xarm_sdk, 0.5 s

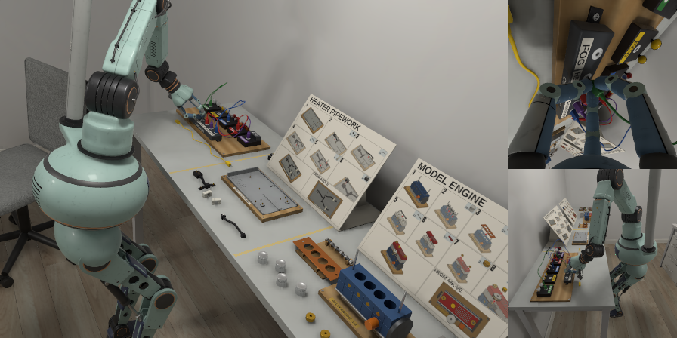R 406 318 56, 64 -26 -72, 71 -16 69, 6, tips 0 -8 144, 12 5 145, -10 6 145. Base. Camera -364 -1293 807, 48 73 -48, 86 -50 9
arm.set_servo_cartesian([405.5, 318.2, 55.8, 136.5, 4.5, 72.6])
arm.set_gripper_position(37)
arm.move_thumb(0.0, -8.5, 143.8)
arm.move_index(11.6, 5.2, 145.4)
arm.move_middle(-10.3, 6.4, 144.8)
base.move(0.0, 0.0, 0.0)

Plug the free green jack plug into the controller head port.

arm.set_servo_cartesian([405.4, 318.3, 48.4, 136.6, 4.6, 72.7])
arm.set_gripper_position(30)
arm.move_thumb(1.0, -7.5, 143.8)
arm.move_index(-10.7, 0.9, 132.4)
arm.move_middle(10.6, 0.6, 132.8)
